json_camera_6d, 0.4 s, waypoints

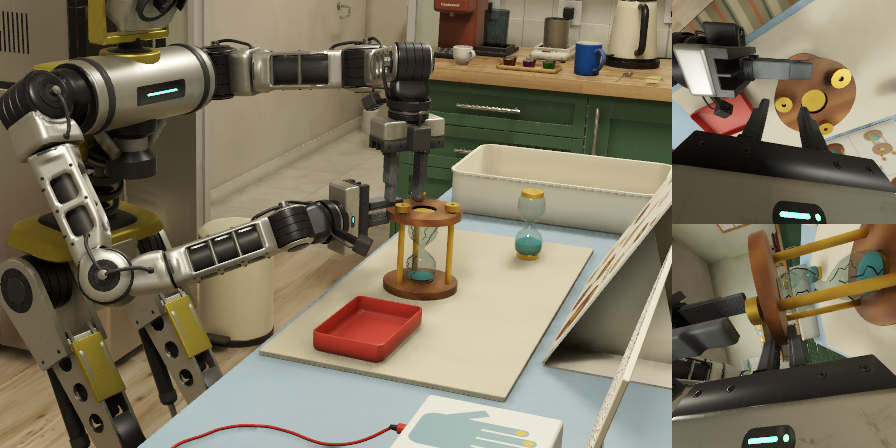R 96 -26 1848, 79 -16 60, -3 96 29, 12. L 109 -51 1788, -3 96 29, 88 -11 46, 40. Base. Camera 1451, 3 -96 -29
{"right": {"position": [0.096, -0.026, 1.848], "rotation": [0.616, 0.247, -0.748, -0.029, 0.956, 0.292], "gripper": 0.012}, "left": {"position": [0.109, -0.051, 1.788], "rotation": [-0.468, -0.275, 0.840, 0.883, -0.110, 0.456], "gripper": 0.040}, "base": [0.000, 0.000, 0.000]}

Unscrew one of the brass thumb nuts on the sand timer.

{"right": {"position": [0.096, -0.027, 1.848], "rotation": [0.615, 0.249, -0.748, -0.032, 0.956, 0.291], "gripper": 0.000}, "left": {"position": [0.108, -0.032, 1.794], "rotation": [-0.386, -0.285, 0.877, 0.922, -0.085, 0.378], "gripper": 0.034}, "base": [0.000, 0.000, 0.000]}
